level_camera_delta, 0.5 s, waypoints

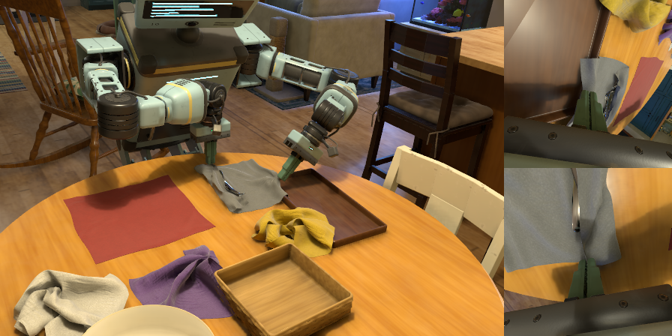R -93 687 1349, 1 100 0, -86 1 -50, 2. L 120 666 1226, -56 76 -33, -66 -65 -38, 0. Base. Camera 717, 2 47 88, 100 -5 0

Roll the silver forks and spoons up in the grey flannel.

R502501501500500500512 L500500500500500500499 B500500500
